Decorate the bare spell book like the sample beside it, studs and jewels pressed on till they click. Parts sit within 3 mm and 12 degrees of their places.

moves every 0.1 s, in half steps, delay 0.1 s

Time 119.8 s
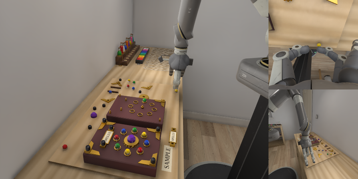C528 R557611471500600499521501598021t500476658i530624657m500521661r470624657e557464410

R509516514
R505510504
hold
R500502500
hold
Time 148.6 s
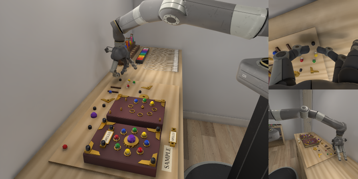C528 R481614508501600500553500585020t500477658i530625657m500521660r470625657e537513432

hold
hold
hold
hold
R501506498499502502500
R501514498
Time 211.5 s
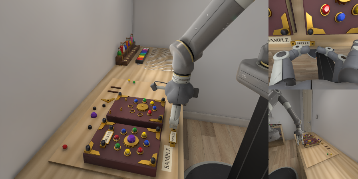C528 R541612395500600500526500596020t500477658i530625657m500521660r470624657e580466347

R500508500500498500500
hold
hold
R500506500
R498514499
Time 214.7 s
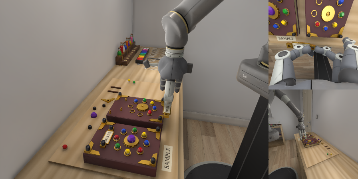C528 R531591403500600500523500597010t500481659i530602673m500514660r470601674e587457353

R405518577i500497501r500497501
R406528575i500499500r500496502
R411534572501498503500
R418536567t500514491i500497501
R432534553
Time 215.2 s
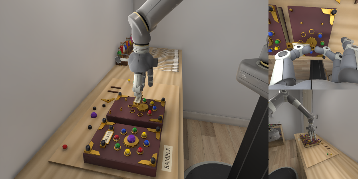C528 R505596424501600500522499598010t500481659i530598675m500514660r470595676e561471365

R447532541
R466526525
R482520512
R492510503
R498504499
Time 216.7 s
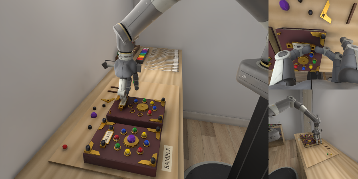C528 R493607434501600500522500598010t500481659i530595676m500514660r470594677e548483373

R500516500
R500514500
R500510500
hold
R500502500
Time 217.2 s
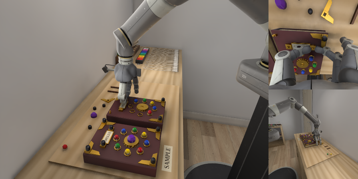C528 R493611434501600500522500598010t500481658i530595676m500515661r470594677e547486373

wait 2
R500500500t500507496m500489495
Rt500499500m500499500
R500498500t500498500m500501500
R500496500t500497500m500503500
R499488502500498500500t500496500m500505500
R495478502500496500500t500496500i500513493m500506500r500514493
R480468503500488500500i500520489m500504499r500517491
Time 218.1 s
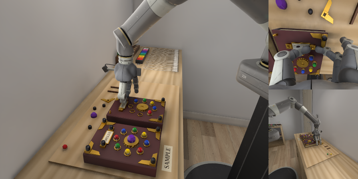C528 R492610434500600500521500598014t500479658i530595676m500517661r470594677e547485373

R463464502500478500500t500499499i500522486r500517490
R440480504500466500500i500516489r500514490
R426502507500458500500i500511491r500513490
R426524507500456500500i500507494r500511491
R433534506500460500500
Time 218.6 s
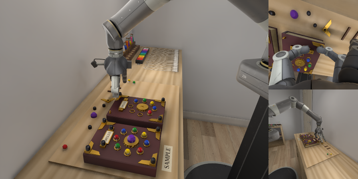C528 R480604435500600500496500600020t500477657i530620661m500521660r470617663e545486379

R447536505499470502500i500502498r500504497
R462536504499478502500
R478530502499486502500i500501499
R491520501
R498510499
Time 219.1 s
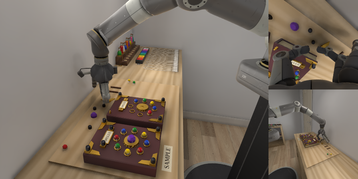C528 R467613436501600500470500595020t500477657i530624657m500521660r470625657e538497387

R500506500
hold
hold
hold
R500506500
R500514500
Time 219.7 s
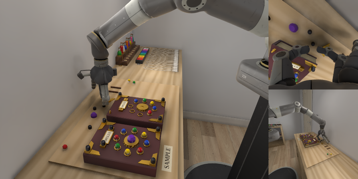C528 R467615436500600500470500595020t500477657i530624657m500521660r470625657e538498387

R501522498e494518493
R501526498e494520493
R500524500
R499516502
R500506500
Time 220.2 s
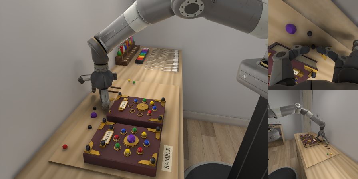C528 R467621436500600500470500595020t500477657i530625657m500521660r470625657e536502387

hold
hold
hold
Rt500504500m500496500
Rt500505500m500495500
Rm500495500
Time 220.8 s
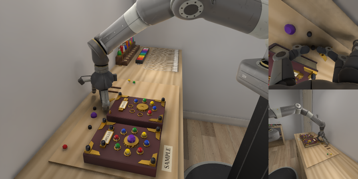C528 R467621436500600500470500595020t500477657i530625657m500521660r470625657e536502387

Rt500504500m500495500
Rm500495500
Rt500503500m500495500
Rt500499500m500499500
Rt500506496i500497503m500489493r500498502
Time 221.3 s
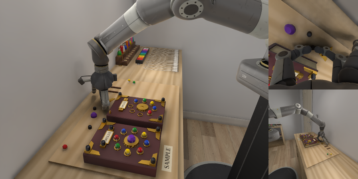C528 R467621436500600500470500595008t500482658i530625657m500513661r470625657e536502387

R500502500500498500500t500513491i500495505m500478484r500495504
Rt500519487i500493506m500470477r500492507
R500498500i500492506r500492506
R500490500t500520487i500492506m500469477r500492506
R503476499i500492506r500492506
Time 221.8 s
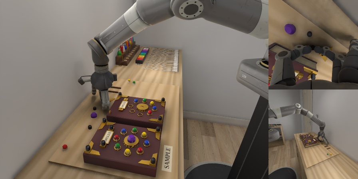C528 R467621436500600500469500595007t500483658i530619662m500513660r470619662e536502387

R509454499500502500500i500492505r500492505
R520438499500504500500i500492505r500492505
R542428497500508500500i500492505r500493504
R562430495500512500500i500492505r500492504
R576446491500516500500i500492505r500493504
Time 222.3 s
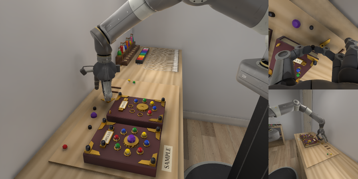C528 R472608436500600500472500596007t500483658i530606670m500513660r470606671e541491384

R581468491501516498500i500494503r500493503
R572492492501514498500r500494503
R554510493501510498500
R533516498499506497500i500497501r500497501
R513516499
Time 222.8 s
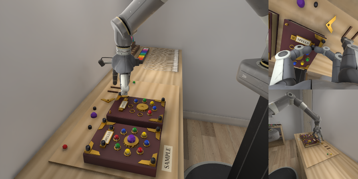C528 R491601434499600501485499599007t500483658i530598675m500513660r470596676e551476378

R504512500
hold
hold
hold
R501504503e497508492
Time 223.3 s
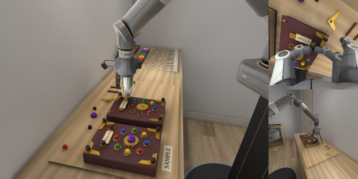C528 R493604433500600500486500599007t500483658i530595676m500513660r470594676e550477378

R501510503e495512491
R502514501503500499500e494508498
R500514500e496506500
R500516500e493510502
R500518500e493512502
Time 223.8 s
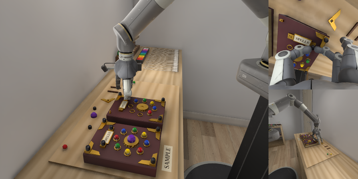C528 R493606434500600501486499599007t500483658i530595676m500513660r470594676e549479377

R500520500e493512502
R502522501e493512502
R502524501e490512503
R500526500e490514503
Re493514502
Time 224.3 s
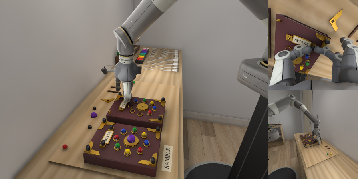C528 R493609434500600501486499599007t500483657i530595676m500513660r470594676e548481377

R500522500
R500508500
R500496500
R500494500
hold
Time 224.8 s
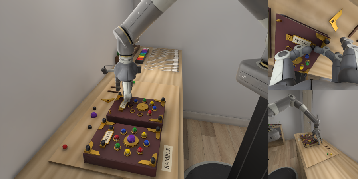C528 R493609434500600501486499599007t500483658i530595676m500513661r470594676e548481377

hold
R502498501t500516490m500475482
R502500501t500506497m500491495
Rt500499500m500501500
R500498500t500498500m500502500
R501488503t500496500m500504500
R500474504t500495500m500505500
R502456516t500495500i500514492m500507500r500514493
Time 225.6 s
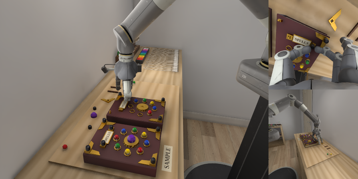C528 R493607434500600501486499599011t500480658i530595676m500515661r470594676e549480377

R501442535i500517491m500505499r500517491
R501446567i500517490r500521488
R501462595i500515490r500518488
R503486613i500513490r500513490e477512568
R504504615i500510492r500508493e471526574
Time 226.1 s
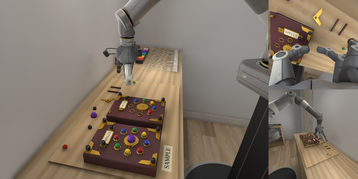C528 R493595451500600501486499599021t500476658i530616664m500521660r470619662e550475385

R503518613500502500500i500506495e469534578
R503526613t500501500e472538581
R503534611e476544583
R503540607e478550582
R503544600e484552580
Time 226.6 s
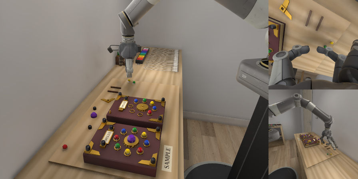C528 R494601482501600500487500599021t500477658i530624657m500521660r470624657e542484407

R503546591e488552573
R501542574e492548559
R500536554
R501528530
R500520515
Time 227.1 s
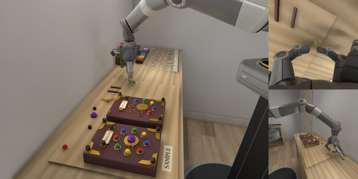C528 R495613503501600500487500599020t500477658i530624657m500521660r470624657e539498426

R500512506
hold
R498500499
hold
hold
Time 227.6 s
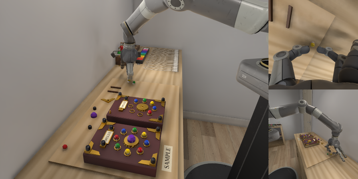C528 R495615504500600501487499599020t500477658i530624657m500521660r470624657e539501428

hold
R501506498
R501512498497500501500
R501520498
R500524500
R501522498
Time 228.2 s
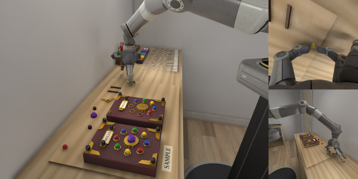C528 R495618504500600500487500599020t500477658i530624657m500521660r470624657e539502429

R501514498
R502506501
hold
R500500500
hold
Rt500504500m500496500
Rt500505500m500495500
